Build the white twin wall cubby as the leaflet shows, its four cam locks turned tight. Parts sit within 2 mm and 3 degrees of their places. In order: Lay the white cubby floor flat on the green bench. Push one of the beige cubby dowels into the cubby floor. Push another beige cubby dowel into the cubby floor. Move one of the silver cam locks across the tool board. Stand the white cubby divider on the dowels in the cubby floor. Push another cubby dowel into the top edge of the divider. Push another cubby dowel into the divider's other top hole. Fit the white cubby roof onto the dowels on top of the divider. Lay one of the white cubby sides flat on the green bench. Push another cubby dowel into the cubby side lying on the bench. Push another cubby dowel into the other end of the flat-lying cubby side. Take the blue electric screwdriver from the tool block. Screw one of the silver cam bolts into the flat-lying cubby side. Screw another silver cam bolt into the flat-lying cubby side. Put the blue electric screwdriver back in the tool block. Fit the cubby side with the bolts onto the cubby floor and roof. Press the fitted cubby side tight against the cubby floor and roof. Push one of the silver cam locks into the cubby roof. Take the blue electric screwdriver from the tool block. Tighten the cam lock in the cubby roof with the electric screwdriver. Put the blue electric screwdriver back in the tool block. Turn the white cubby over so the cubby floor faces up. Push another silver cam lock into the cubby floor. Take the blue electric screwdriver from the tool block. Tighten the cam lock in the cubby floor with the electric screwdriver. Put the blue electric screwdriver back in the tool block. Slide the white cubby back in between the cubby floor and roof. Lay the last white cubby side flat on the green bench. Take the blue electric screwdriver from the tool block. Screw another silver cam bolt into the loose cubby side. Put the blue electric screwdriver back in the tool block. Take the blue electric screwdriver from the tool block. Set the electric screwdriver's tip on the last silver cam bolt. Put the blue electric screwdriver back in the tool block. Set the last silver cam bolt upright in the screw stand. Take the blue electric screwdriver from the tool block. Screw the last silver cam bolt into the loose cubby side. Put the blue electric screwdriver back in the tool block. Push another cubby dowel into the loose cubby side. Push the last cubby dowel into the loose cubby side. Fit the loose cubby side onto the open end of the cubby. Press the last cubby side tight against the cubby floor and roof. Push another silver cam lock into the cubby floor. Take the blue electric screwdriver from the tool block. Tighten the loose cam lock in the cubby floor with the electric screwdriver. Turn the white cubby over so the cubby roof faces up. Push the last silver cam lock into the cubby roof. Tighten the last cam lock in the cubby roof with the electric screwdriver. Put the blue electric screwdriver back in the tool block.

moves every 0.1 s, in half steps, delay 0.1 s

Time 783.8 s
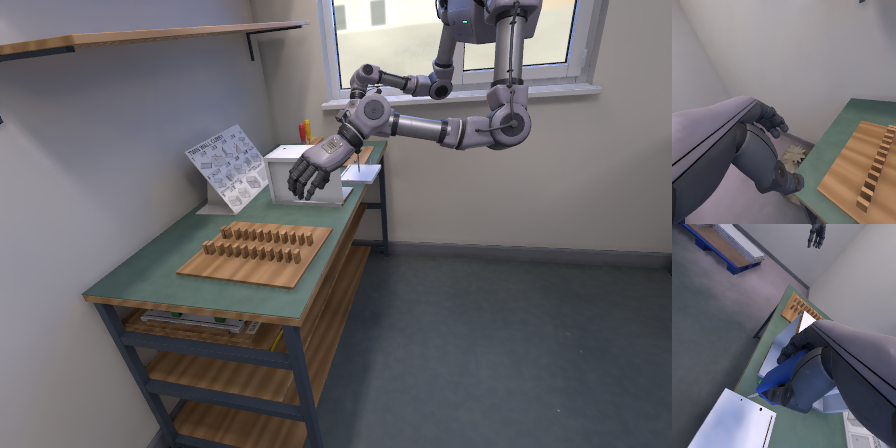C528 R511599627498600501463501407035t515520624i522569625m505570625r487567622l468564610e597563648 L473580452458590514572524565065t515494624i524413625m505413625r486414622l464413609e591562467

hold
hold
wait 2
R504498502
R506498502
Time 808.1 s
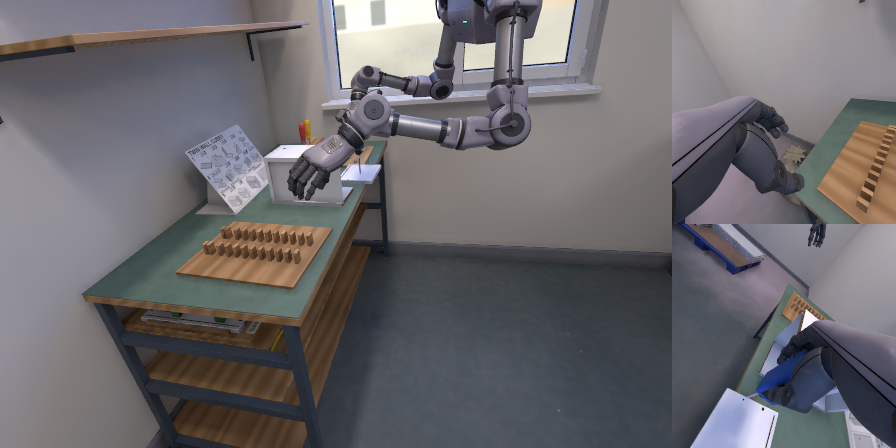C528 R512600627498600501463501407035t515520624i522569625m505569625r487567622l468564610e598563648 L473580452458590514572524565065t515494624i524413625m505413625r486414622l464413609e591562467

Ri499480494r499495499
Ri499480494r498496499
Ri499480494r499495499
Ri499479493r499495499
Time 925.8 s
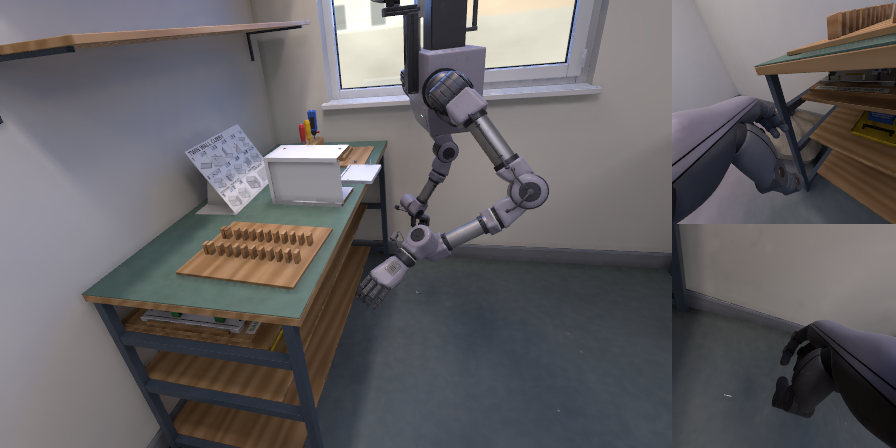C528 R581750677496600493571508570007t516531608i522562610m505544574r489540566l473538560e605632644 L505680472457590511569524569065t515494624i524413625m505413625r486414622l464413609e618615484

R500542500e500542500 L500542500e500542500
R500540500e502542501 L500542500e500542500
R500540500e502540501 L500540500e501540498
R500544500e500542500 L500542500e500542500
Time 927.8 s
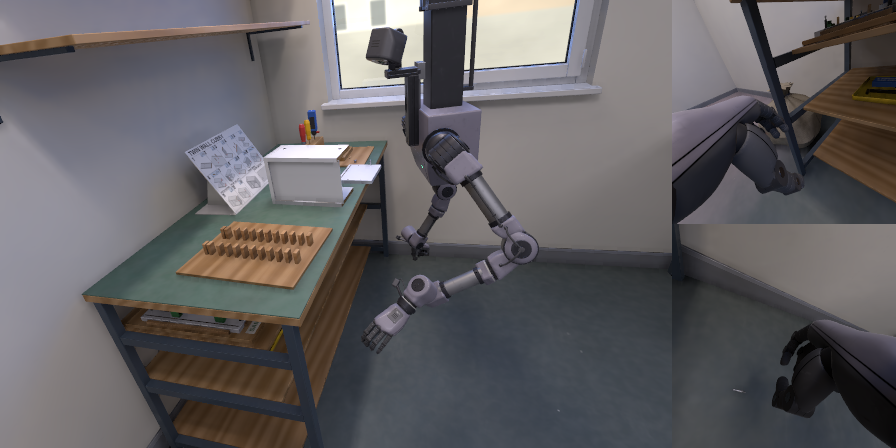C528 R581795677496600493571508570007t516531608i522562610m505544574r489540566l473538560e605677644 L505725472457590511568524569065t515494624i524413625m505413625r486414622l464413609e618660484

R500540500e502542501 L500542500e500542500
R500542500e500542500 L500542500e500542500
R500542500e500542500 L500542500e500542500
R500544500e498544499 L500544500e500542500
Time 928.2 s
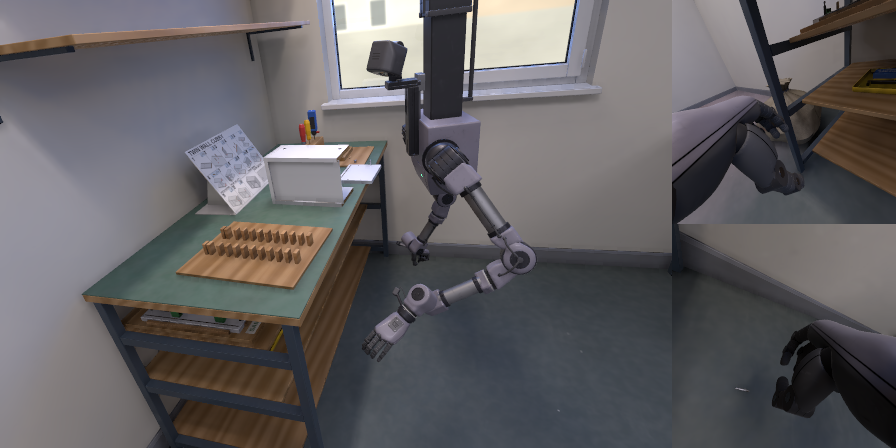C528 R581804677496600493571508570007t516531608i522562610m505544574r489540566l473538560e605686644 L505734472457590511569524569065t515494624i524413625m505413625r486414622l464413609e618669484

R500542500e500542500 L500542500e500542500
R500540500e502540501 L500540500e500540500
R500540500e500540500 L500540500e500540500
R500540500e502542501 L500540500e501540498
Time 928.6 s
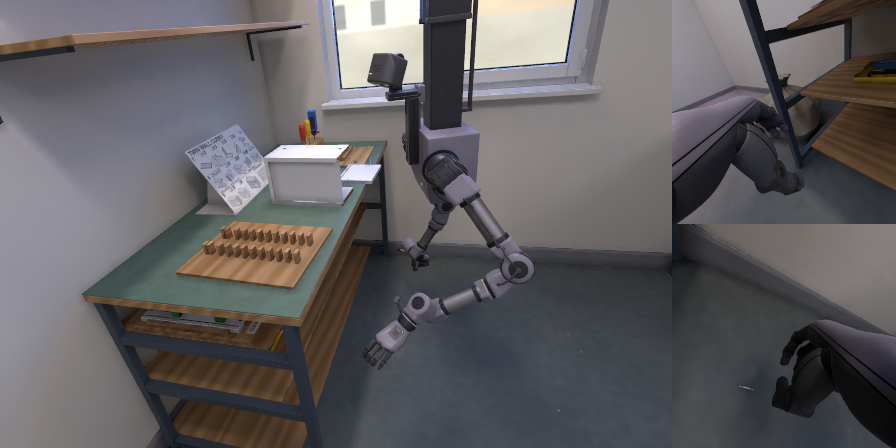C528 R581813677496600493571508570007t516531608i522562610m505544574r489540566l473538560e605695644 L505743472457590511569524569065t515494624i524413625m505413625r486414622l464413609e618678484

R500534500e508538501 L500534500e502538494
R500528500e513534501 L500526500e503532493
R500520500e508526501 L502520501e502524494
R500514500e502516501 L500516500e501516498
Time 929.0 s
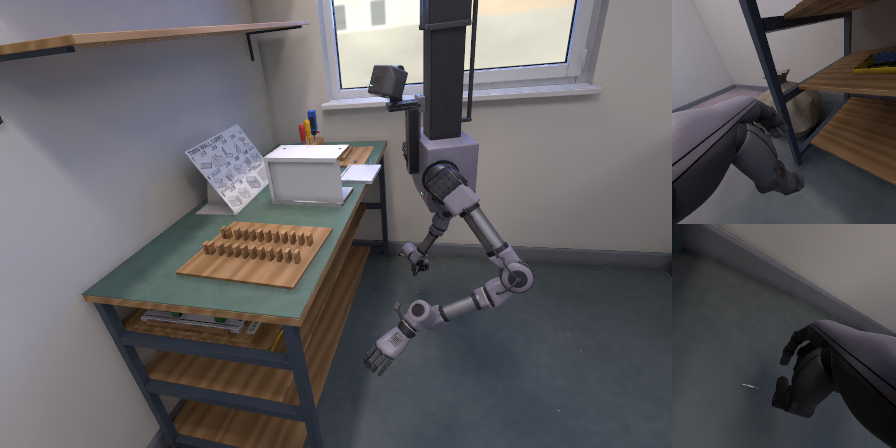C528 R581819677496600493571508570007t516531608i522562610m505544574r489540566l473538560e607702644 L505749472457590511569524569065t515494624i524413625m505413625r486414622l464413609e619685483

R502508501 L500508500
hold
hold
hold
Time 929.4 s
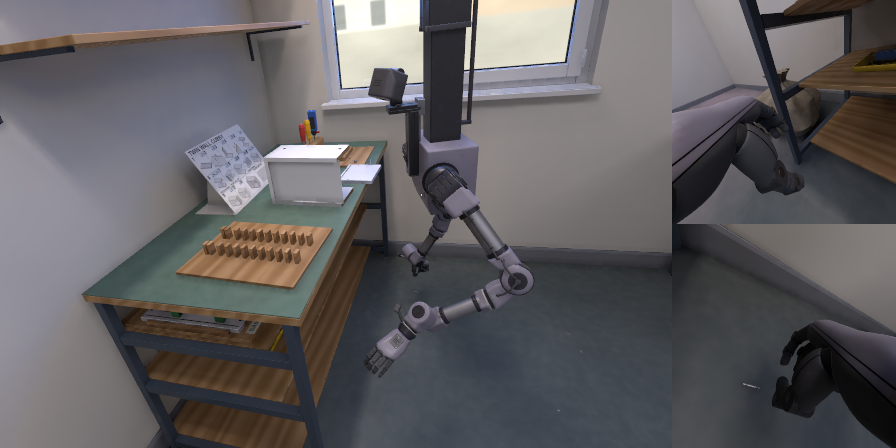C528 R581820677496600493571508570007t516531608i522562610m505544574r489540566l473538560e607703644 L505750472457590511569524569065t515494624i524413625m505413625r486414622l464413609e619685483

hold
R500506500 L500506500
R498520499e498518499 L500520500e499520502
R498536499e500536500 L498536499e500536500
R500548500e496546498 L500548500e499548502
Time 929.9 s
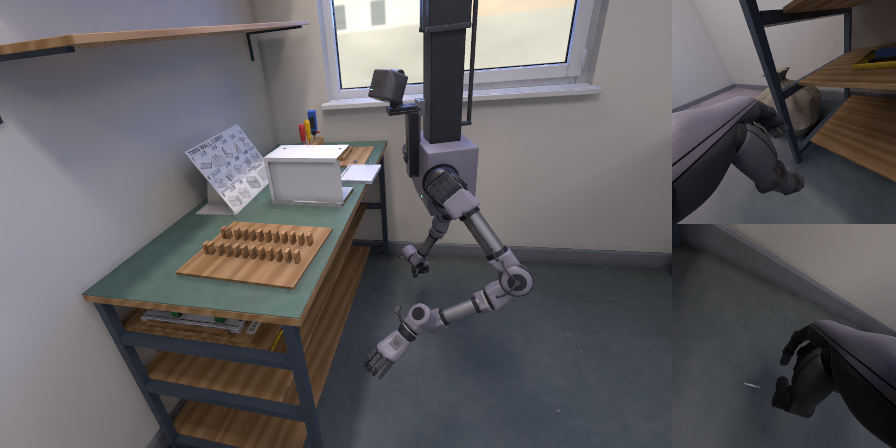C528 R581824677496600493571508570007t516531608i522562610m505544574r489540566l473538560e606707644 L505754472457590511568524569065t515494624i524413625m505413625r486414622l464413609e619689483

R502552501e492546499 L500552500e498548506
R500546500e496544500 L500548500e498544504
R498540499e500542500 L500542500e500542500
R500538500e502540501 L500538500e501540498
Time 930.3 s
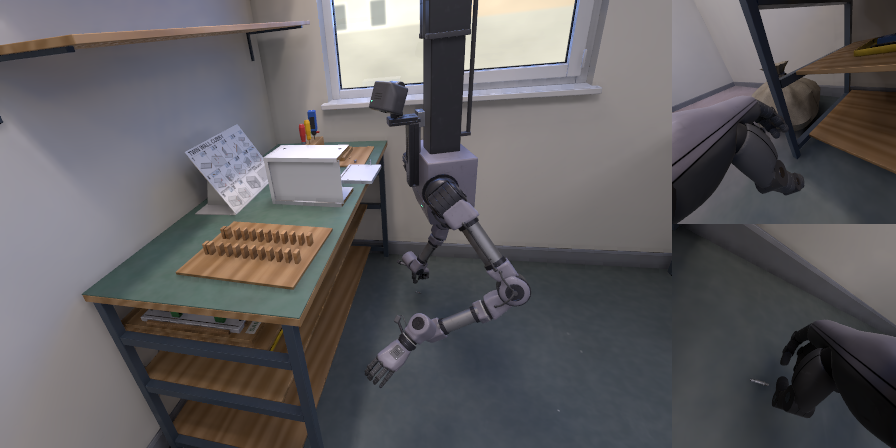C528 R581834677496600493571508570007t516531608i522562610m505544574r489540566l473538560e605717644 L505765472457590511568524569065t515494624i524413625m505413625r486414622l464413609e618699484

R500532500e508536501 L500530500e502534494
R500516500e513522501 L500514500e503520493
L502504501
hold
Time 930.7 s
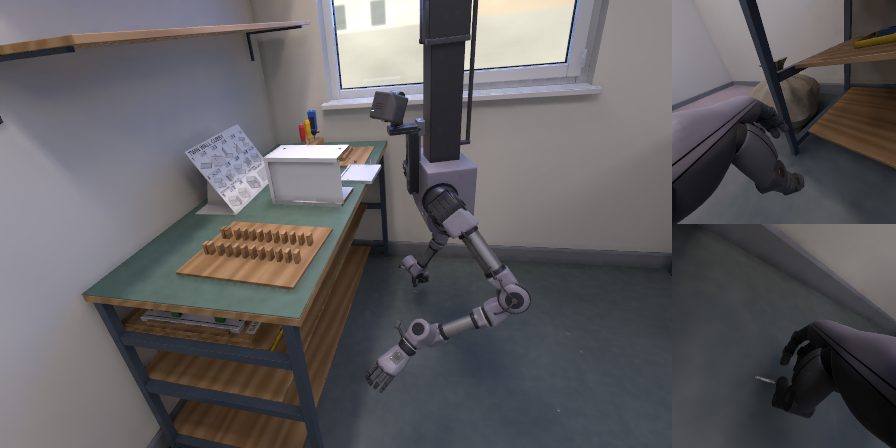C528 R581838677496600493571508570007t516531608i522562610m505544574r489540566l473538560e607722644 L505768472457590512569524569065t515494624i524413625m505413625r486414622l464413609e619704483

hold
hold
R500516500500502500500
R500530500503506499500
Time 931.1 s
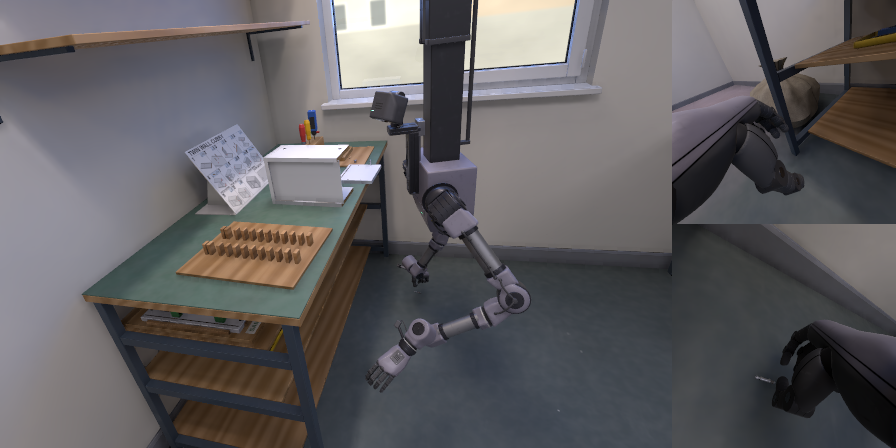C528 R581840677496600493571508570007t516531608i522562610m505544574r489540566l473538560e606722644 L505769472457590511569524569065t515494624i524413625m505413625r486414622l464413609e619704483

R498538499503508499500
R498536499501508498500
R498536499501506498500
R500532500503506499500
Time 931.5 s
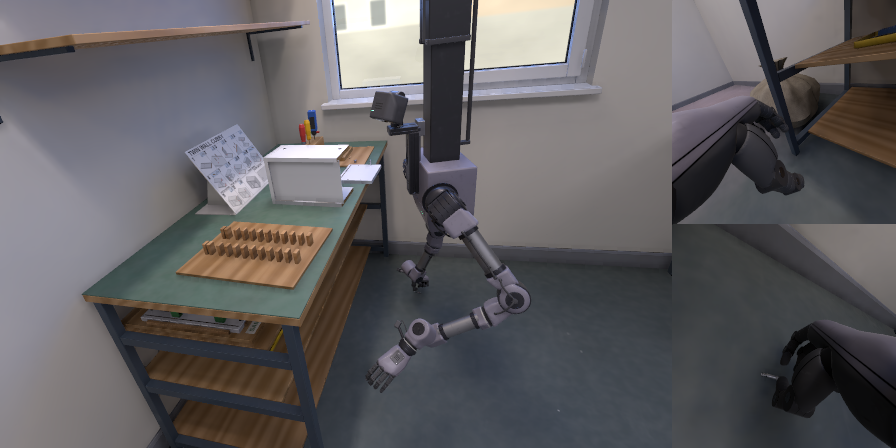C528 R581848677496600494575507566007t516531608i522562610m505544574r489540566l473538560e595726643 L505768472457590511568524569065t515494624i524413625m505413625r486414622l464413609e619704483

R502526501
R500516500
R500512500
R500512500
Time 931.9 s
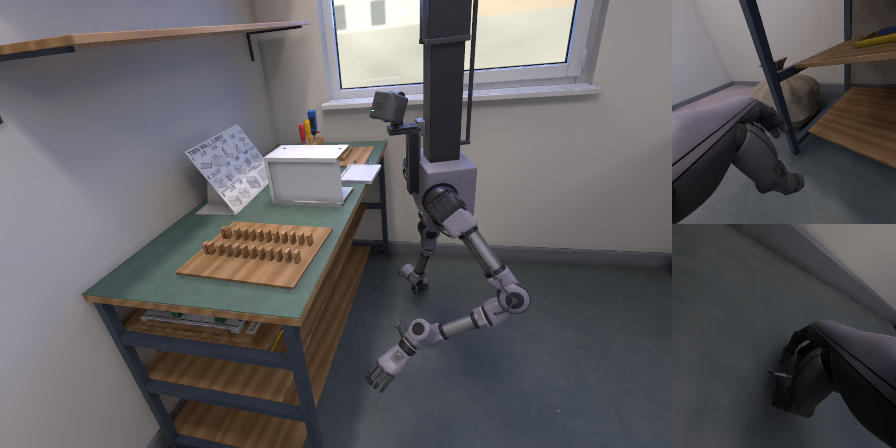C528 R581852677496600495576506565007t516531608i522562610m505544574r489540566l473538560e586728642 L505769472457590511569524569065t515494624i524413625m505413625r486414622l464413609e619704483

R500512500
R500510500
R500506500
hold
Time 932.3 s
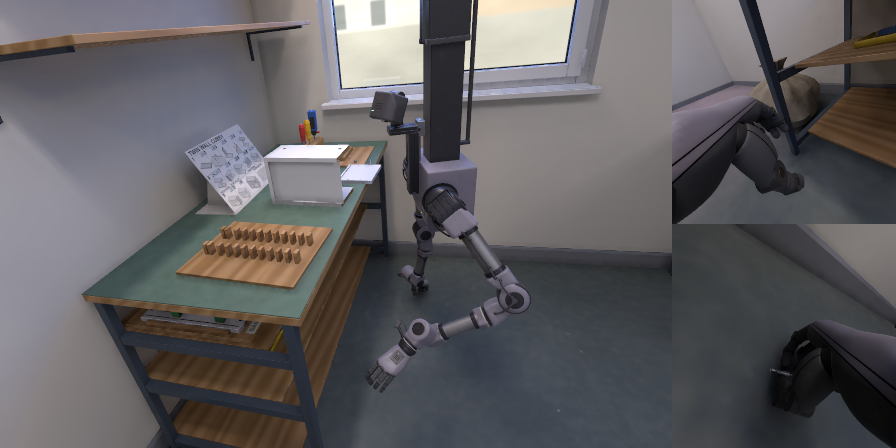C528 R581854677497600495576506565007t516531608i522561608m505544574r489540566l473538560e580729642 L505769472457590511569524569065t515494624i524413625m505413625r486414622l464413609e619704483

hold
Ri500501502
hold
Ri500502502
Ri500502502
hold
Rt500502500i500500502
Rt500505500i500496501
hold
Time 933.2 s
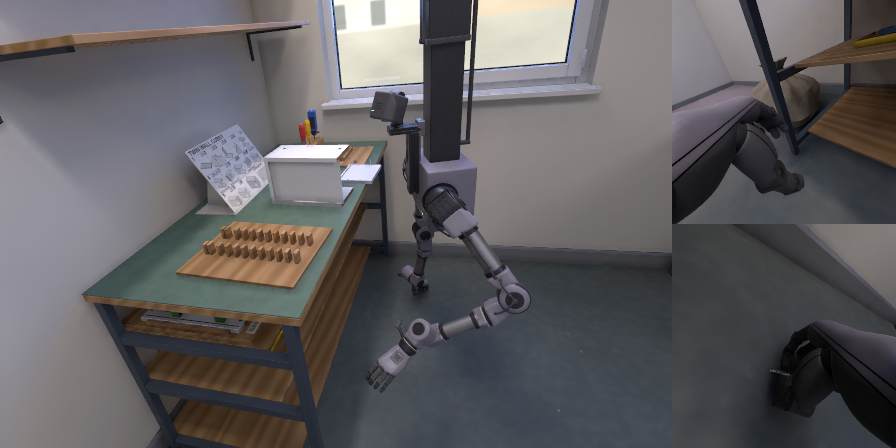C528 R582854677497600496576505565004t516532608i522560609m505544574r489540566l473538560e580729642 L505769472457590512569524569065t515494624i524413625m505413625r486414622l464413609e619704483

Rt500504500i500496501
Rt500503500i500496500
Rt500503500i500496500
Rt500503500i500496500
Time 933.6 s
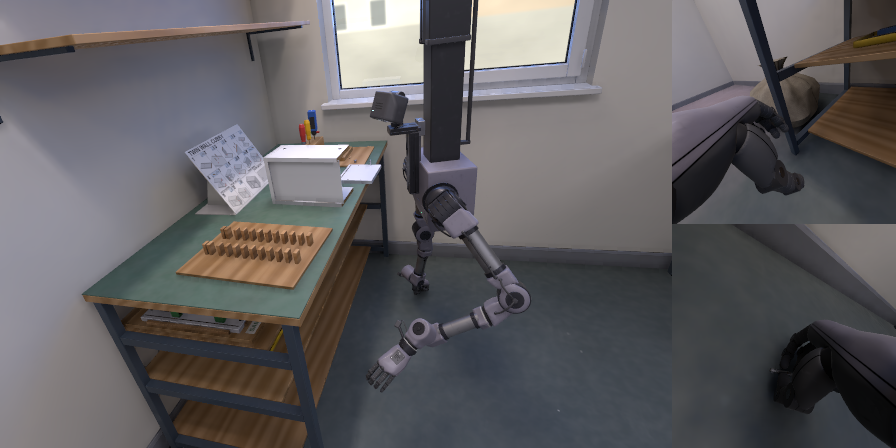C528 R582854677497600495576505565000t516537608i522555609m505544574r489540566l473538560e580729642 L505769472457590512569524569065t515494624i524413625m505413625r486414622l464413609e619704483

Rt500503500i500496501
Rt500499500i500499500
Rt500502498i500498498m500500498r500500498l500500498
Rt501503498i500498498m500500497r500500497
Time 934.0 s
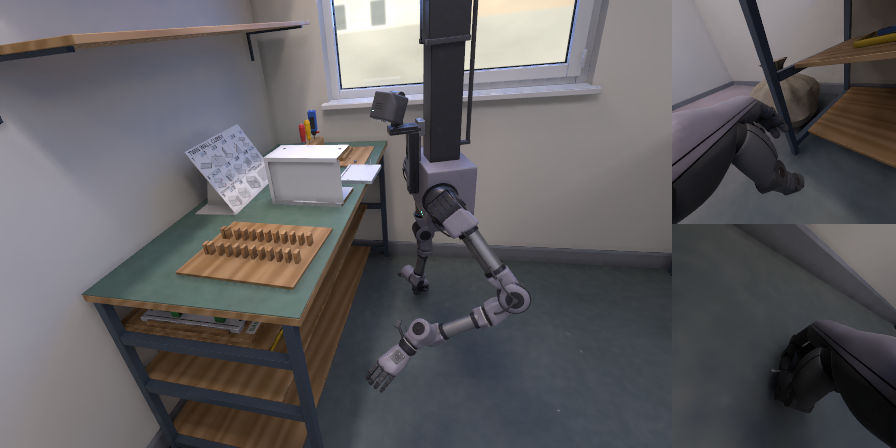C528 R582854677497600495576506565000t516537608i521554609m505544574r489540566l473538560e580729642 L505769472457590512569524569065t515494624i524413625m505413625r486414622l464413609e619704483

Rt501504498i500497498m500500497l500500497
Ri500497499m500500497r500500497
Rt500503499m500500497r500500497l500500498
Rm500500497l500500498
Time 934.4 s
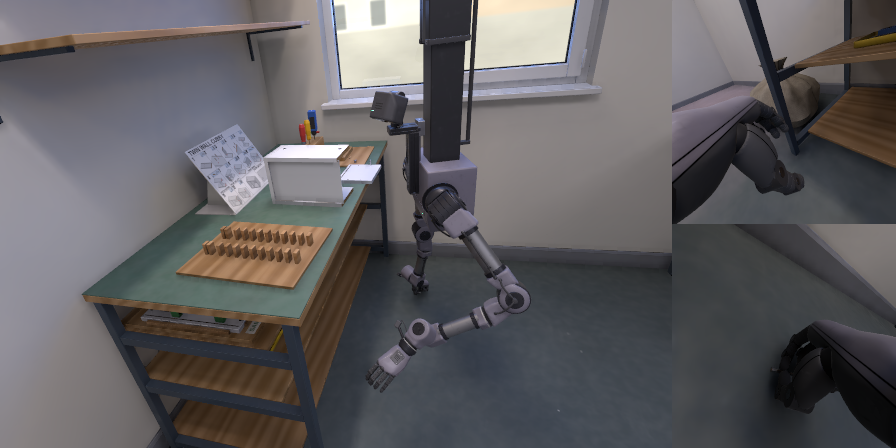C528 R581854677497600495576506565000t516538607i522554608m505544570r489540562l473538557e580729642 L505769472457590512569524569065t515494624i524413625m505413625r486414622l464413609e619704483

Rm500500497r500500497l500500498
Rm500500497r500501498l500500498
hold
R499496497m500501498r500501499l500501498
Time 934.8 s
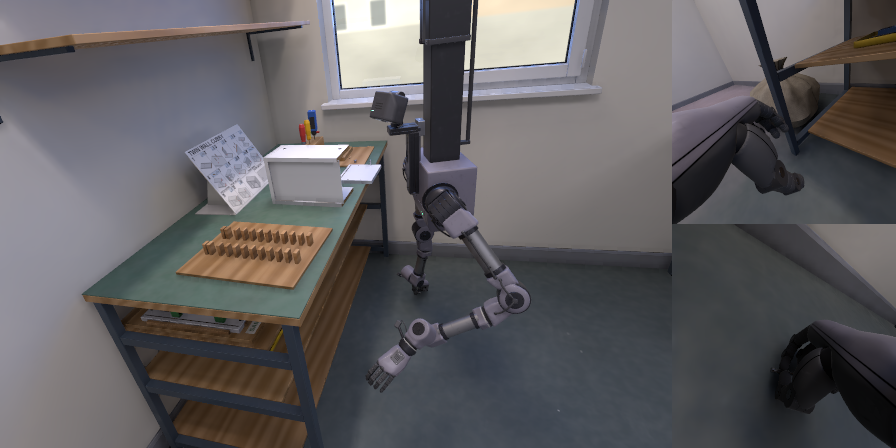C528 R581854677497600495576506565000t515539607i522554609m505544566r488541559l473538554e580729642 L505769472457590512569524569065t515494624i524413625m505413625r486414622l464413609e619704483

R499492497
R501488498i500496498m500501498r500501499
R502486501
R501486503
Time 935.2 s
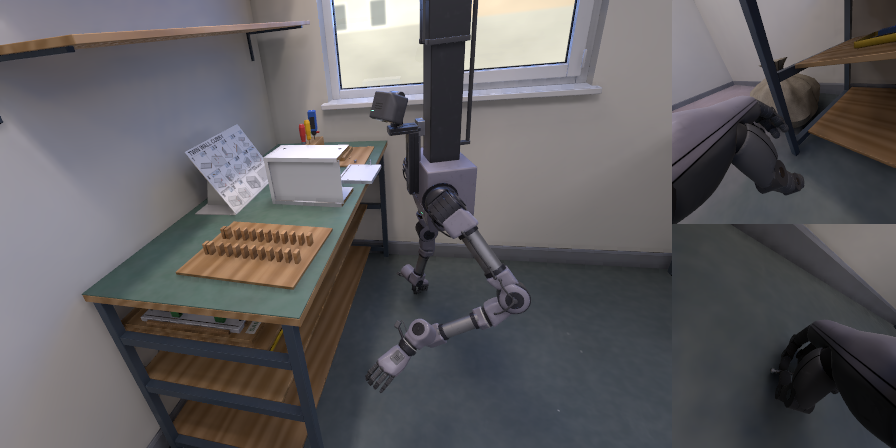C528 R581852677496600495576506565000t515539607i521554609m505545564r488542558l473539553e587728642 L505769472457590511569524569065t515494624i524413625m505413625r486414622l464413609e619704483

R501486503
R498484499
R498484499
R500484500
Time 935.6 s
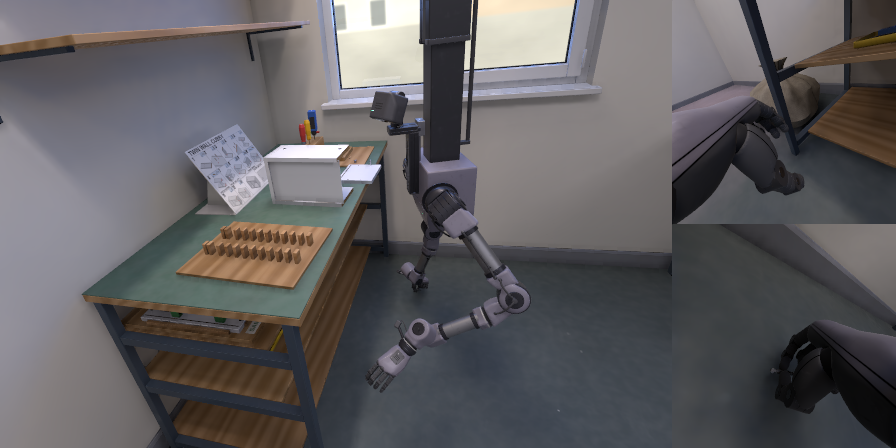C528 R581848677497600495576506565000t515539608i521554609m505545564r488542558l473539553e593726643 L505769472457590511569524569065t515494624i524413625m505413625r486414622l464413609e619704483

R500482500
R502482501
R500484500
R500490500
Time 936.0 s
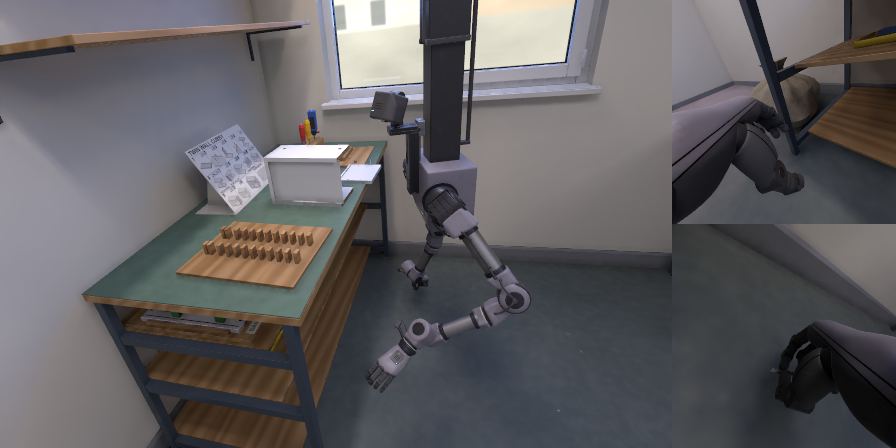C528 R581844677497600495576506565000t515539608i521554609m505545564r488542558l473539553e598725643 L505769472457590512569524569065t515494624i524413625m505413625r486414622l464413609e619704483

hold
hold
hold
hold
R500494500
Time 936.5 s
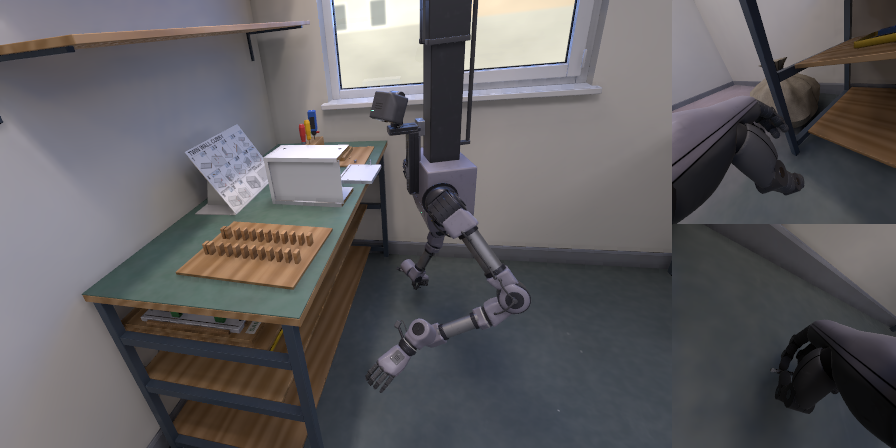C528 R581844677496600495576506565000t515539608i521554609m505545564r488542558l473539553e599725643 L505769472457590511569524569065t515494624i524413625m505413625r486414622l464413609e619704483

R500486500
R502484501
R500484500
R500484500
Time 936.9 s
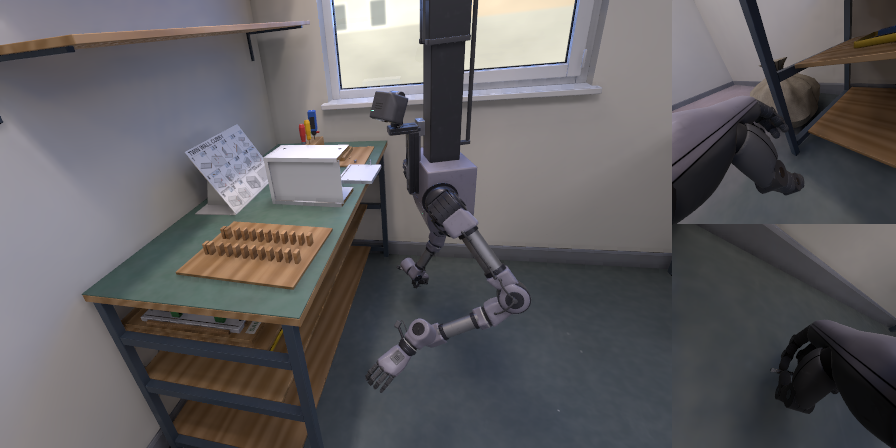C528 R581841677496600495576506565000t515539608i521554609m505545564r488542558l473539553e603723643 L505769472457590511569524569065t515494624i524413625m505413625r486414622l464413609e619704483

R500484500
R500484500
R500484500
R498484499
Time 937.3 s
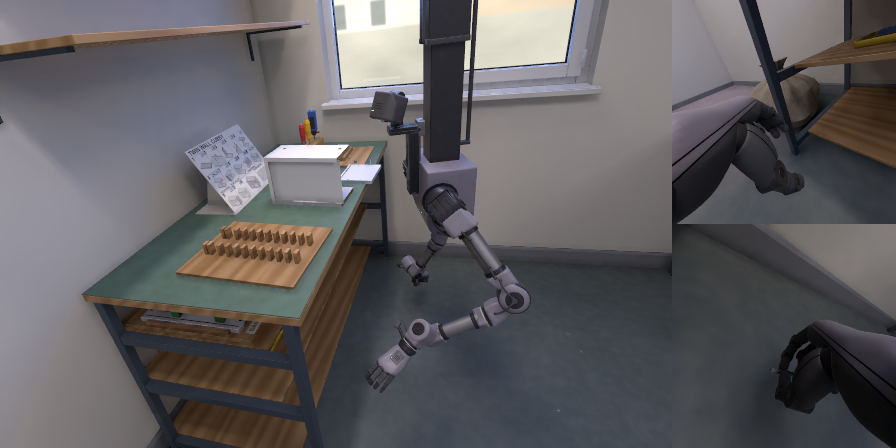C528 R581837677496600495576506565000t515539608i521554609m505545564r488542558l473539553e606722644 L505769472457590511569524569065t515494624i524413625m505413625r486414622l464413609e619704483

R500486500
hold
R500498500
hold
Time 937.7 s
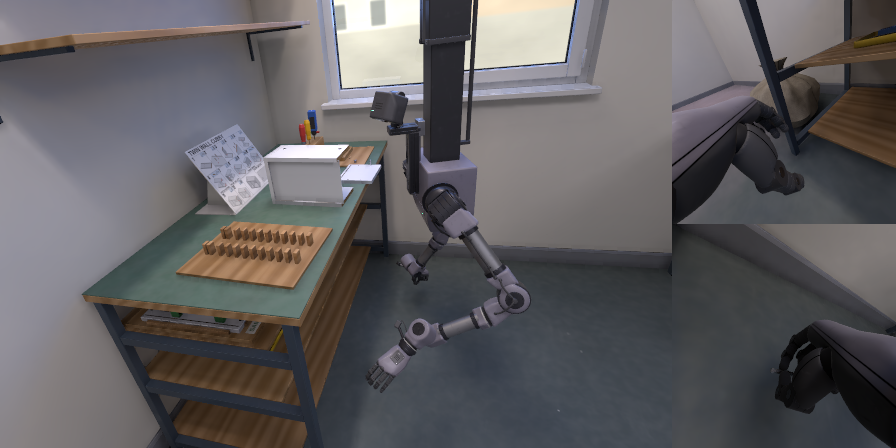C528 R581835677496600495576506565000t515539608i521554609m505545564r488542558l473539553e608721644 L505769472457590511569524569065t515494624i524413625m505413625r486414622l464413609e619704483

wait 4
R500498500t501502500l500501499
R500494500 L500494500
R500488500e498488499 L500486500e500486500
R500480500e496478500 L500480500e499478502
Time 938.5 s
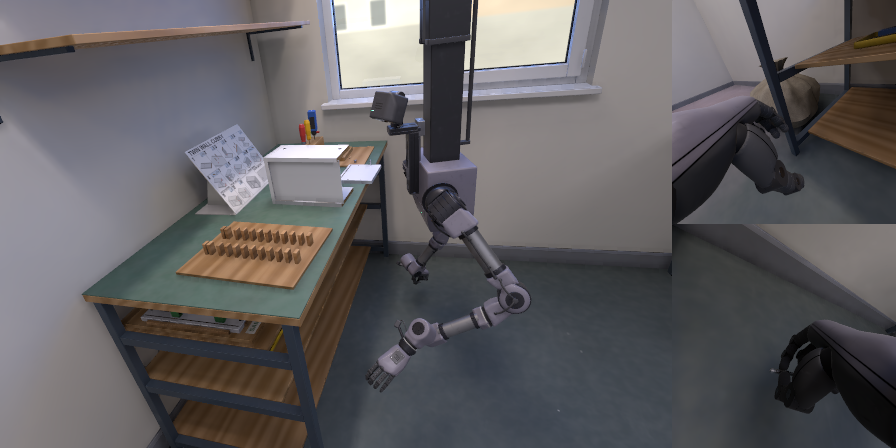C528 R581834677496600495576506565000t516538608i521553609m505545564r488542558l472540552e609720644 L505767472457590511568524569065t515494624i524413625m505413625r486414622l464413609e619703482

R500474500e496472500 L498474499e498472504
R500470500t501503499i500495497e498468499 L498470499e499470502
R500462500e498462499 L500462500e500462500
R500456500e502458501 L500456500e501456498
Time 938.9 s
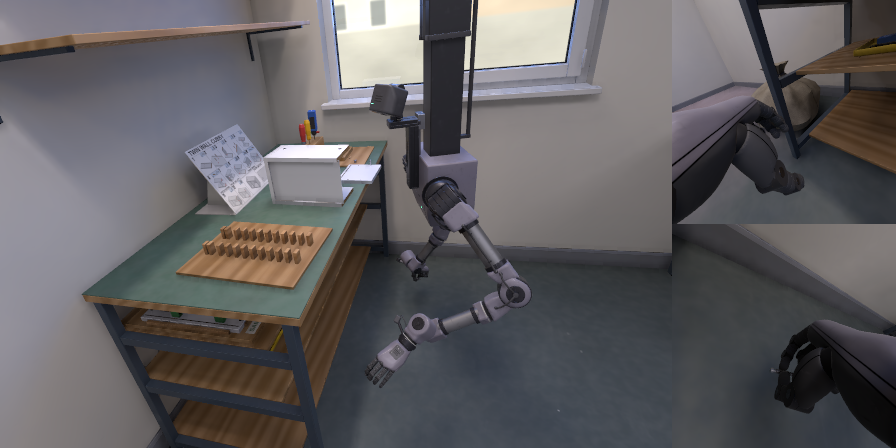C528 R581827677496600495576506565000t516538608i521553609m505545564r488542558l472540552e608713644 L505760472457590512569524569065t515494624i524413625m505413625r486414622l464413609e619696483

R500450500e506454500 L500450500e502452494
R500448500e508454501 L500448500e503452493
R500452500e504456500 L500452500e502454496
R500456500e502456501 L500456500e501456498
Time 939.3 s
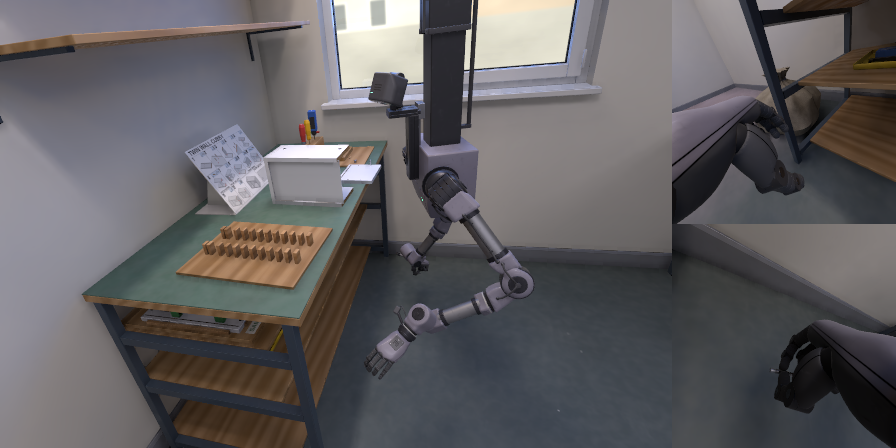C528 R581816677497600495576506565000t516538608i521553609m505545564r488542558l472540552e610703644 L505750472457590511569524569065t515494624i524413625m505413625r486414622l464413609e619686481

R500458500e500458500 L500458500e500458500
R500458500e500458500 L500460500e500458500
R500458500e498458499 L502460501e500458500
R500458500e498458499 L500458500e500458500
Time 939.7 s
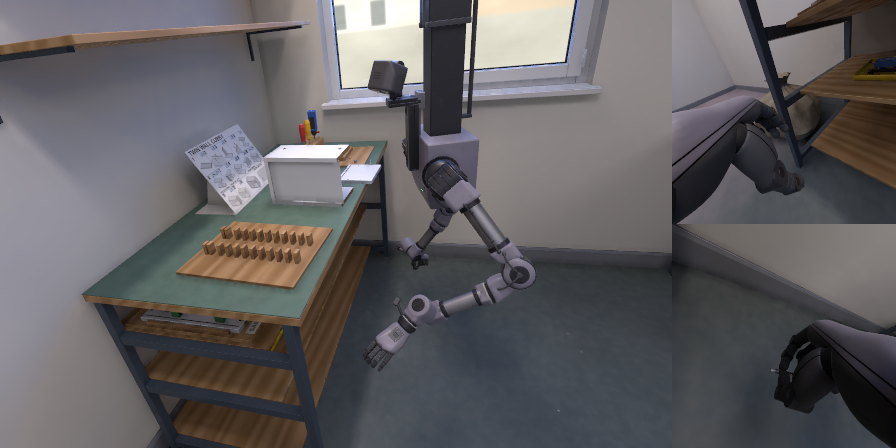C528 R581807677496600495576506565000t516538608i521553609m505545564r488542558l472540552e610694644 L505741472457590512569524569065t515494624i524413625m505413625r486414622l464413609e619677481

R500460500e498458499 L500458500e499458502
R498458499e498458499 L500458500e500458500
R498460499e498460499 L500460500e499460502
R500458500e500458500 L500458500e500458500
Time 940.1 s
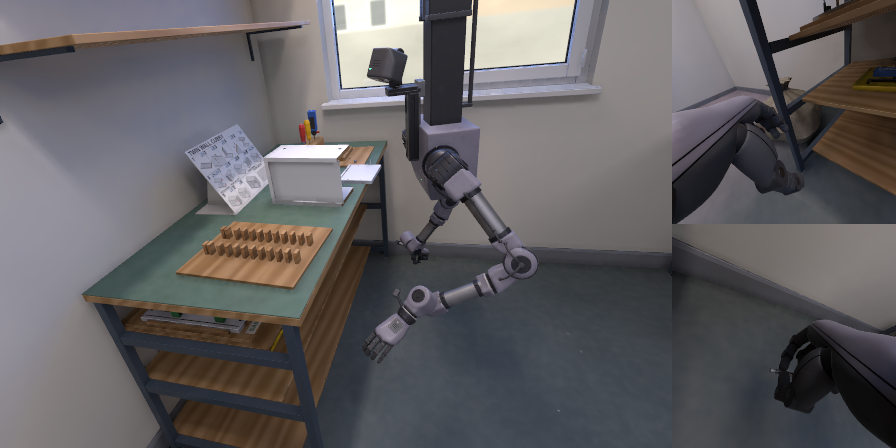C528 R581798677496600495576506565000t516538608i521553609m505545564r488542558l472540552e610685644 L505731472457590511569524569065t515494624i524413625m505413625r486414622l464413609e619667482

R500458500e500458500 L500458500e500458500
R502460501e500460500 L500460500e500460500
R500460500e500460500 L500462500e499462502
R500458500e498458499 L500460500e499458502
